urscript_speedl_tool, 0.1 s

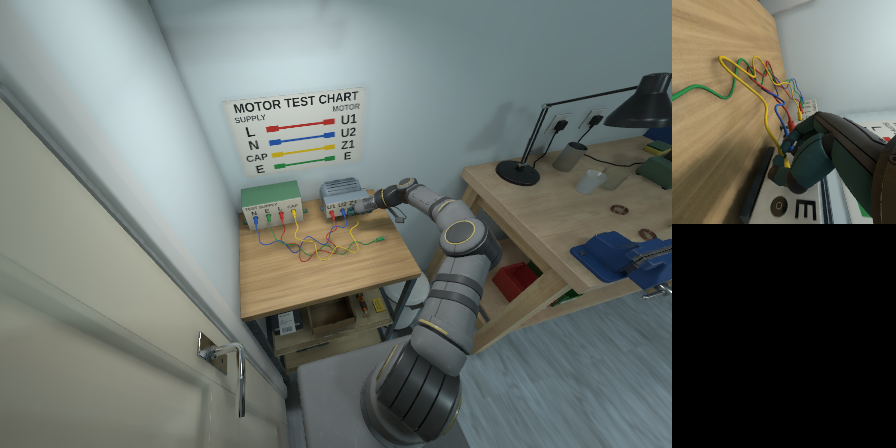R 65 636 631, -30 83 47, -94 -18 -30, 0, tips 15 28 92, 16 43 90, 6 36 62. Base. Head -14 48. Camera 694, 0 74 68, 100 0 0

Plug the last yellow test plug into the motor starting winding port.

speedl(in_tool([0.000, 0.000, 0.000, 0.00, 0.00, 0.00]), a=5)
rq_move(254)
set_thumb([0.000, 0.000, 0.000])
set_index([0.000, 0.000, 0.000])
set_middle([0.000, 0.000, 0.000])
set_base([0.000, 0.000, 0.00])
set_head([0.00, 0.00])
